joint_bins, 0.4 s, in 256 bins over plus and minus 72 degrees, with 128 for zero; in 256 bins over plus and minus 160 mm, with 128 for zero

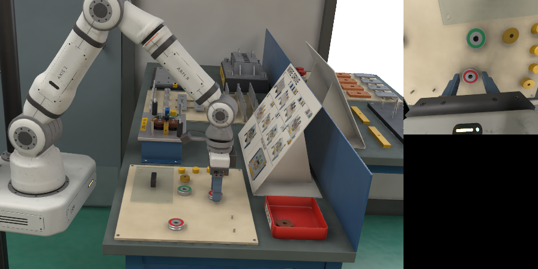R joints 3 25 108 -1 47 -12, 560 -31 19, 0 -1 -100, -16 99 -1, 52. Torso joints 411. Base. Camera 641 -1261 685, -10 92 -38, 99 13 6

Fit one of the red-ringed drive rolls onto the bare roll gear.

128 128 128 128 128 128 21 128 128 128 128
